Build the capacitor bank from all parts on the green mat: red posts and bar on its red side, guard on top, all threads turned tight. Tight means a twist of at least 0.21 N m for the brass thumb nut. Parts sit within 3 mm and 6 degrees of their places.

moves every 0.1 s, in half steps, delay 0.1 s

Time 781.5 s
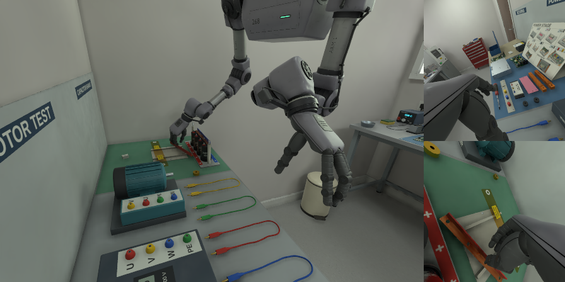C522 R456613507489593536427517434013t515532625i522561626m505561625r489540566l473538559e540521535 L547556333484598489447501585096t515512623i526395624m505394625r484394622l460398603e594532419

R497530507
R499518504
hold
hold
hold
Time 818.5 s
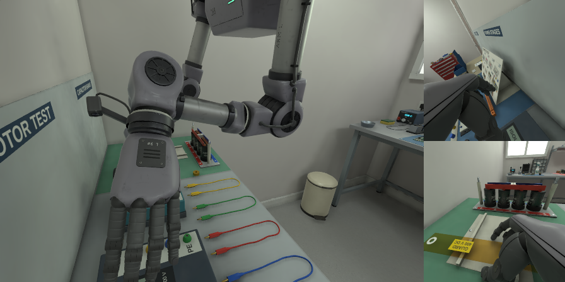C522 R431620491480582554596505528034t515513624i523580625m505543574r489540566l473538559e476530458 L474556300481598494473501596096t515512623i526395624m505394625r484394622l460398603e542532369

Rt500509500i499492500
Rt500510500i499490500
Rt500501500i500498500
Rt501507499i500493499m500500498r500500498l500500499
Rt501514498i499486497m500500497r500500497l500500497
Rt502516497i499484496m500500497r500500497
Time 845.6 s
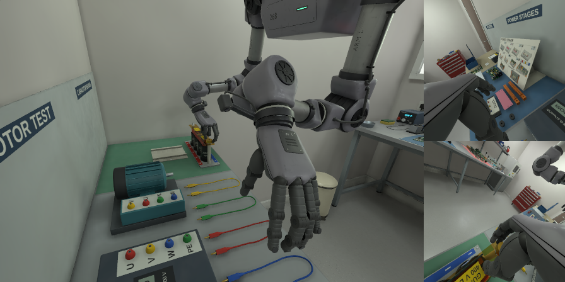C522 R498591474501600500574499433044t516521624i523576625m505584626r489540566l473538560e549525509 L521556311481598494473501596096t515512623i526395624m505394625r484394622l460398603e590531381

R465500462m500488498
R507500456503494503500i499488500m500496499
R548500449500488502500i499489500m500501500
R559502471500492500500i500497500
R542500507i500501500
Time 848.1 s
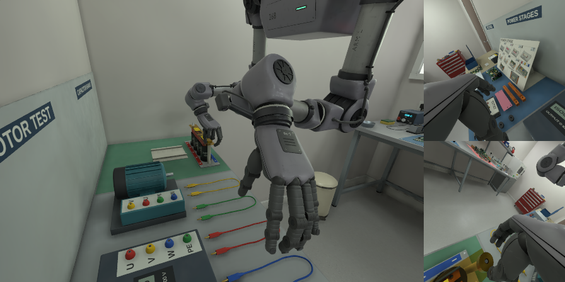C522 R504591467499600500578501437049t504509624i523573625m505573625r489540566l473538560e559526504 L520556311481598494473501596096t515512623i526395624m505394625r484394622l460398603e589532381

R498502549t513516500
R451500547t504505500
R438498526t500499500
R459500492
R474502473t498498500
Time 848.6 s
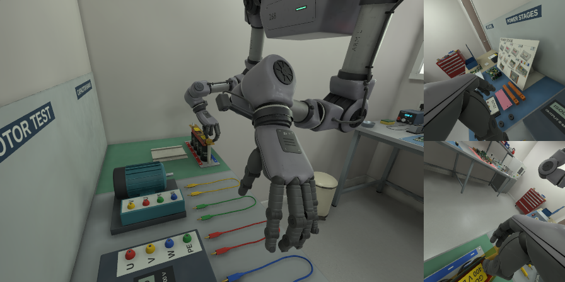C522 R500591478501600501578500437038t517521624i523573625m505576625r489540566l473538560e551523512 L521556312481598494473501596096t515512623i526395624m505394625r484394622l460398603e590532381

R472500465
R479498461m500494499
R492498471m500490498
R501498487m500488498
Rm500490498
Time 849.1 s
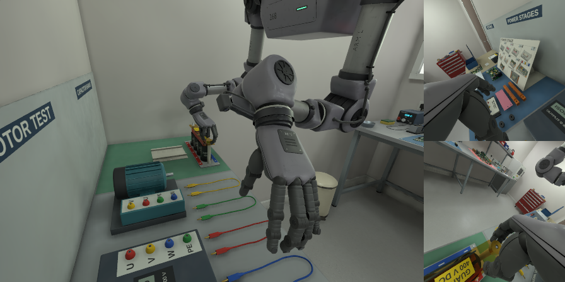C522 R498591472500600500578500437040t515520624i523575625m505576626r489540566l473538560e551526506 L521556311481598494473501596096t515512623i526395624m505394625r484394622l460398603e590532381

Ri500498500
hold
Rt500501500i500500501m500497499
Rt500504500i500501500m500499500
Rt500508500m500499500
Rt500510500m500499500
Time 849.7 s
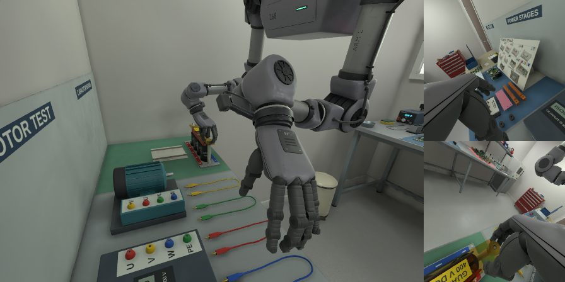C522 R498591471500600500577500437036t515524624i523576626m505574626r489540566l473538560e551526506 L521556311481598494473501596096t515512623i526395624m505394625r484394622l460398603e589532381

Rt500501499i500496499m500497499
Rt501508498i499491499m500492498r500500498l500500498
Rt502518493i499486497m500487495r500500497
Rt503526490i499483496m500483494r500500497l500500497
Rr500500497
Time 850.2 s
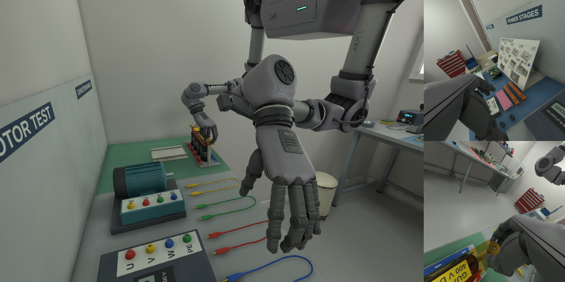C522 R498592471500600500577500437021t516535622i523572625m505571624r489540563l473538557e551526505 L521556311481598494473501596096t515512623i526395624m505394625r484394622l460398603e590532381

Rt503521491i499482495m500483494r500500497l500500498
R497498503500502500500r500500497l500500498
R497498505500516500500t503521491r500500497l500500498
R499500506500530502500m500484495r500501497l500500498
R499500506500538502500
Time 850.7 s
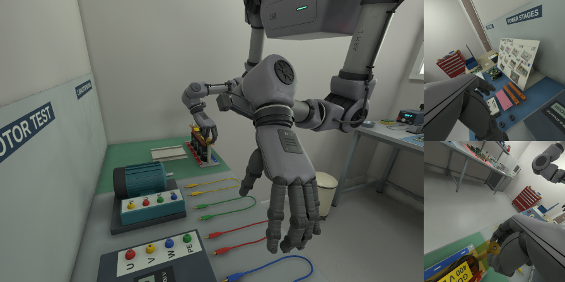C522 R499592471500600500570500429021t514535622i523571625m505571625r489540558l473538554e552524509 L521556311481598494473501596096t515512623i526395624m505394625r484394622l460398603e590532381

R499498506500540500500i499483496m500483494r500501498l500501498
R499500506500540500500
R499500504500540502500
R499500504500542502500t507522491r500502499l500501499
R499500506500542502500
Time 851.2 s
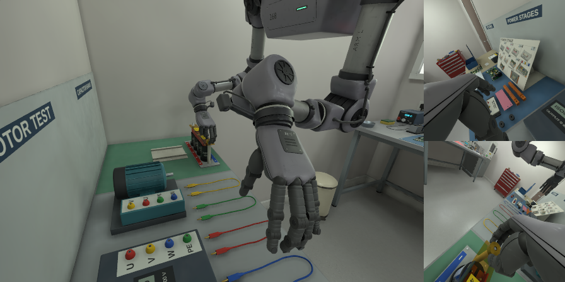C522 R500591471501600500540500409020t514535622i522569625m505571625r488542556l473539552e557518519 L521556311481598494473501596096t515512623i526395624m505394625r484394622l460398603e590532381

R497500505500540502500
R497500505500540502500
R497500507502540502500
R495498507502542502500
R495498507500542502500i499487497m500481493l500501499
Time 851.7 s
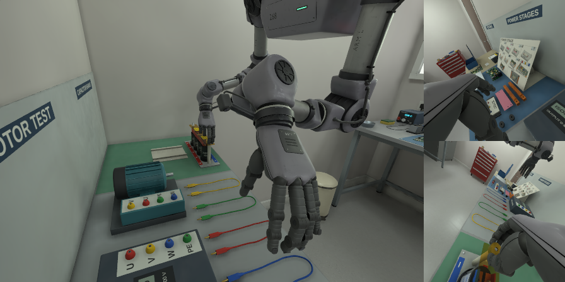C522 R501591471501600500503500400019t514536622i522568625m505572625r488543556l472540552e564513525 L521556311481598494473501596096t515512623i526395624m505394625r484394622l460398603e590532381

R495500507500540502500
R495500507502542502500
R495500507502540502500t507521491i499488496m500479492
R493500508500526502500
hold
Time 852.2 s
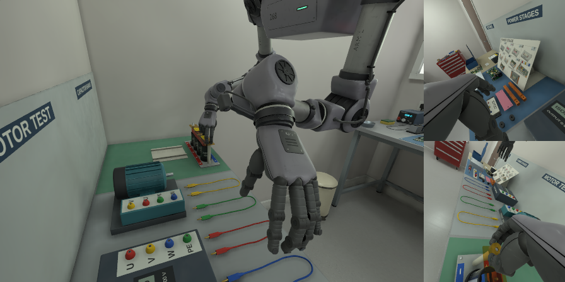C522 R502591471501600499476499403018t513536622i522566625m505573625r488543556l472540551e572510524 L521556311481598494473501596096t515512623i526395624m505394625r484394622l460398603e590532381

hold
Rt509521491
Rt507516494i499492498m500483495
R491498506t502506498i500497499m500494498
R490498502t500499500i500501500m500499500
R489500498502504502500m500500499
R489500496t500499500m500500499
R492500493i500500499m500501500
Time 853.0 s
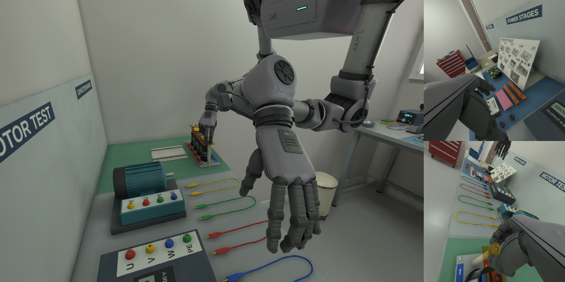C522 R501592471500600500474500403023t513533622i522569625m505574625r488543556l472540551e573511523 L521556311481598494473501596096t515512623i526395624m505394625r484394622l460398603e589532381

R492496493t500498500i500502500m500503501
R494482493t500493500i500505500m500503500r500499503l500499502
R492470493500502500500t501490501i501505501m500501500r500498506l501498505
R477468487500508500500t502489501i500503500r500497507l501497505
R453476473500516500500t502494501i500500501m500498500r500498506l500498505
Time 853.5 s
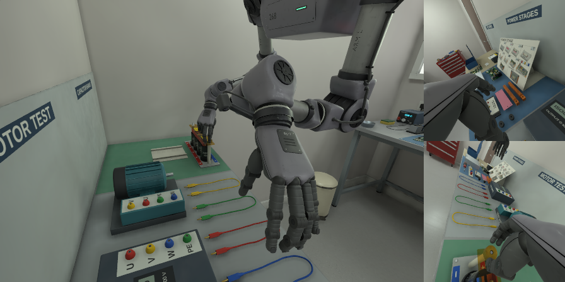C522 R498587469500600500472500404039t514522623i523574625m505577626r489541561l473538555e572511523 L521556312481598494473501596096t515512623i526395624m505394625r484394622l460398603e589532381

R428486458500520500500t501499501i500499500m500497500r500499504l500500504
R416496451500520500500m500497500l500500503
R407500449500520500500
R407504449500520500500r500500501
R407508450500518502500
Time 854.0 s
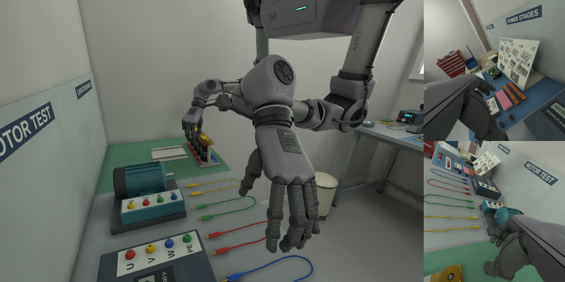C522 R479585458500600500456500410038t515521624i523573625m505574626r489540565l473537559e561526502 L521556311481598494473501596096t515512623i526395624m505394625r484394622l460398603e589532381

R407512449500518502500
R411514450500518500500
R411516450500518500500
R409522450500518502500
R409526450502516502500
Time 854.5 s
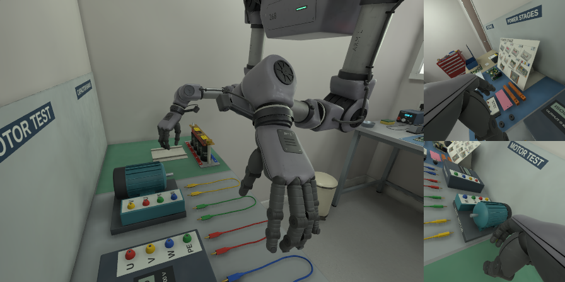C522 R454589444501600499441500419038t515521624i523573625m505573626r489540566l473537559e542532480 L521556311481598494473501596096t515512623i526395624m505394625r484394622l460398603e590532381

R414532453502516502500
R417538455500518502500
R421550458500518502500
R430558462500518502500
R447564471500516502500
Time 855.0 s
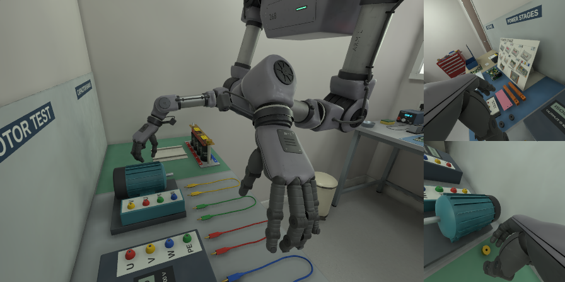C522 R431600431501600500429501429037t515521624i523573625m505573626r489540566l473537559e520529463 L521556311481598494473501596096t515512623i526395624m505394625r484394622l460398603e590532381

R468564482500512502500
R484554493500508502500
R494534499500504502500
R498518502
hold
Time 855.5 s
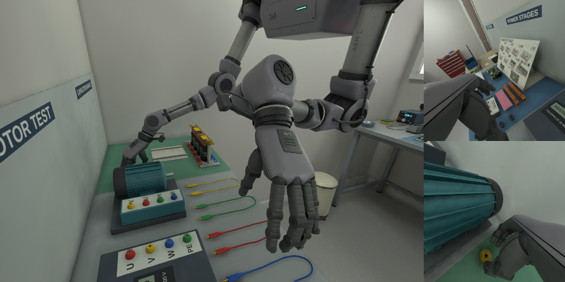C522 R425613427500600500424500435037t515521624i523573625m505573626r489540566l473537559e510524458 L521556311481598494473501596096t515512623i526395624m505394625r484394622l460398603e590532381

R500502502
hold
R500502500
R500514500
R500530498
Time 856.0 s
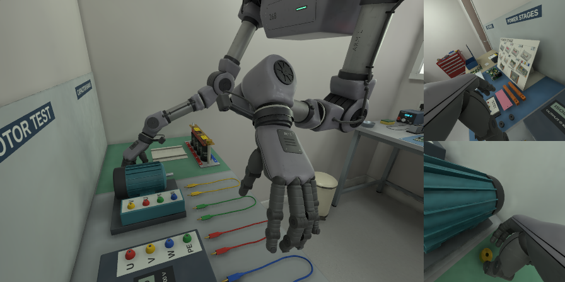C522 R425614428500600500424500435037t515521624i523573625m505573626r489540566l473537559e509524458 L521556311481598494473501596096t515512623i526395624m505394625r484394622l460398603e590532381

R498534498
R498532500
R500520502
hold
hold
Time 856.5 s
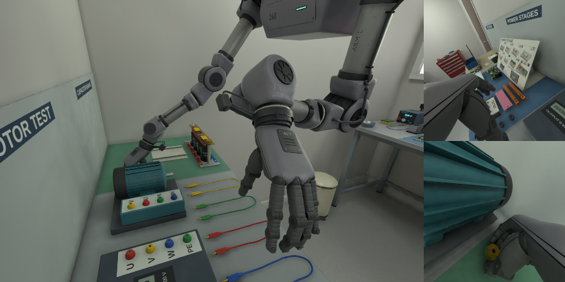C522 R425621428500600500424500435037t515521624i523573625m505573626r489540566l473537559e501519455 L521556311481598494473501596096t515512623i526395624m505394625r484394622l460398603e590532381

hold
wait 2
Rt500503500i500497500m500496500
Rt500507500i499493500m500492500
Rt500510500i499491500m500490500
Rt500510500i499493500m500494500
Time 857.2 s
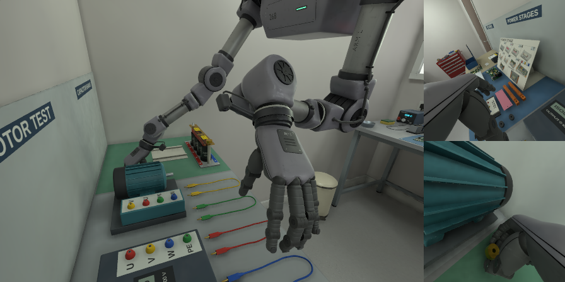C522 R425621427500600500424500435025t515527625i522567625m505566626r489540566l473537559e501519455 L521556311481598494473501596096t515512623i526395624m505394625r484394622l460398603e590532381

Rt500500499i500499500m500499500
Rt501512496i500495498m500494497r500500499l500500499
Rt502524491i499488496m500488494r500500497l500500498
Rt504533487i499484494m500484492l500500497
R498494500i499484494r500500497
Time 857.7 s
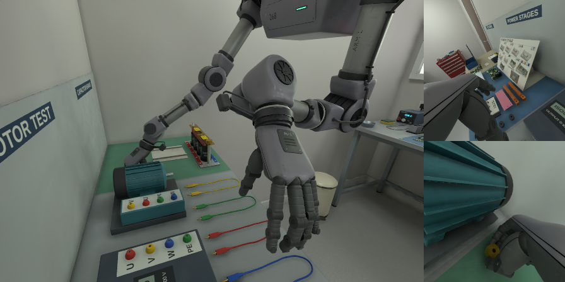C522 R425621427500600500424500435020t515529624i522566625m505564625r489540563l473537557e501519455 L521556311481598494473501596096t515512623i526395624m505394625r484394622l460398603e590532381

R498486500i499483494m500484493r500500497l500500498
R500472502500504500500m500485494l500500498
R503452505500508500500r500500497l500500498
R511434520500514500500
R519424541500520500500r500501497l500501498
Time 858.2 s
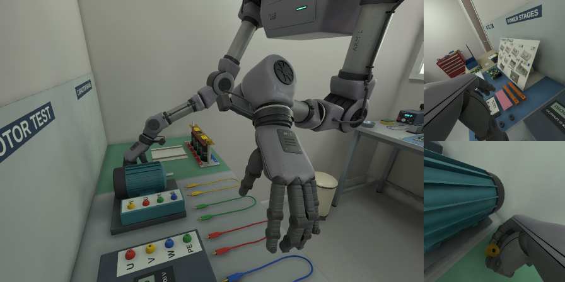C522 R425611429500600500420500440020t515529624i522565625m505564625r489540559l473537554e514526459 L521556311481598494473501596096t515512623i526395624m505394625r484394622l460398603e590532381

R530426563500524500500
R536432580500528500500
R540444590500528500500r500501499l500501498
R543454593500528500500
R545462597500528500500
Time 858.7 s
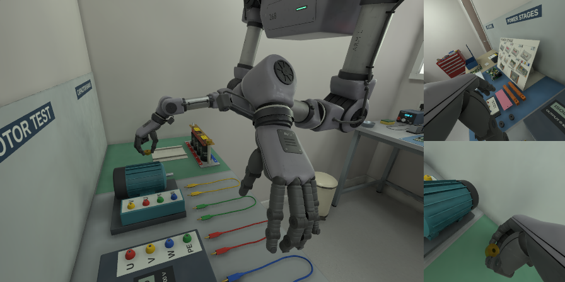C522 R435594450499600500408500461020t515529624i522565625m505564625r488542557l473539551e535532475 L521556311481598494473501596096t515512623i526395624m505394625r484394622l460398603e590532381

R544468599500528500500r500501499l500501499
R544474599500526498500
R544476601500526498500
R546480600500526500500
R546482600500526500500
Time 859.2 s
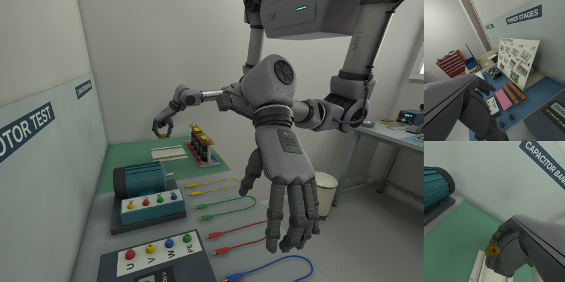C522 R449586480500600500401500488020t515529624i522565625m505564625r488543556l472540550e550528500 L521556311481598494473501596096t515512623i526395624m505394625r484394622l460398603e590532381

R546486600500528500500
R545488603502528500500
R547488604502528500500
R547490602500528500500
R546494600500528500500
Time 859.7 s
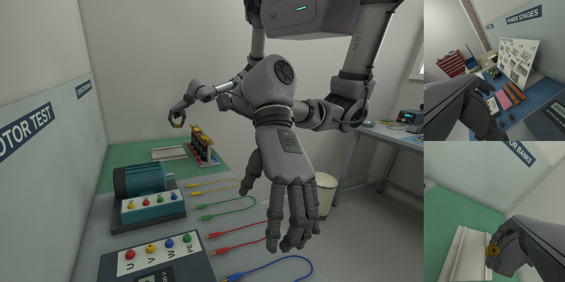C522 R460583505500600500401500511020t515529624i522565625m505564625r488543556l472540550e559511528 L521556311481598494473501596096t515512623i526395624m505394625r484394622l460398603e590532381

R546496599500528500500
R546498599500530500500
R543500597500530500500
R539502586500530500500
R532504573500530500500
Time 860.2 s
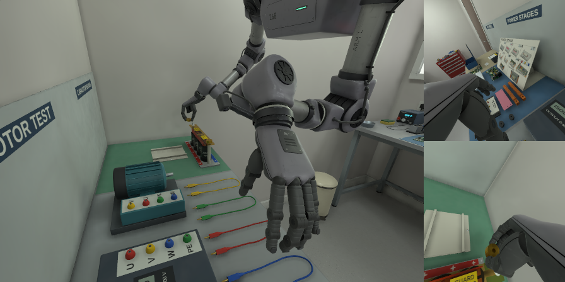C522 R471582531500600500407500537020t515529624i522565625m505564625r488543556l472540550e557488547 L521556311481598494473501596096t515512623i526395624m505394625r484394622l460398603e590532381

R524508552500526500500
R512514526500516500500
R504514507500508500500
R500510500
hold
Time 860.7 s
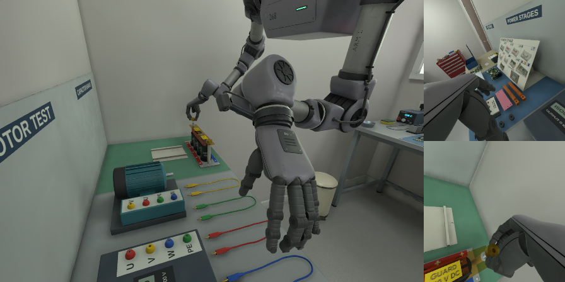C522 R475585538500600500413500549020t515529624i522565625m505564625r488543556l472540550e558488547 L521556311481598494473501596096t515512623i526395624m505394625r484394622l460398603e590532381

hold
hold
hold
R500506500
R498514498
R498518498
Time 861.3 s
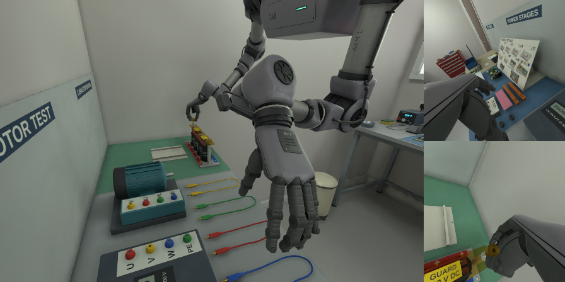C522 R474587538500600500413500549020t515529624i522565625m505564625r488543556l472540550e559490546 L521556311481598494473501596096t515512623i526395624m505394625r484394622l460398603e590532381

R498518500
R500516500
R500514498500506500500
R500508500500530500500
R500502500500554500500
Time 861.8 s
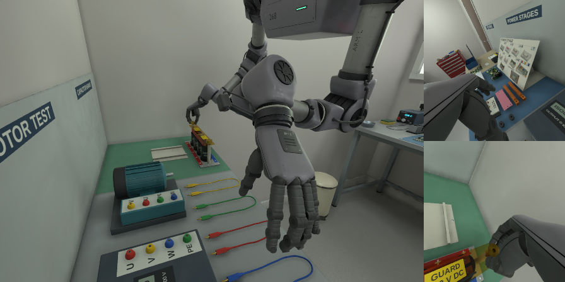C522 R474590538500600500418500557020t515529624i522565625m505564625r488543556l472540550e561497541 L521556312481598494473501596096t515512623i526395624m505394625r484394622l460398603e590531381

R500502500500568500500
R500502500500572500500
R500502500500572500500
R502502500500568498500
R502502500500544498500
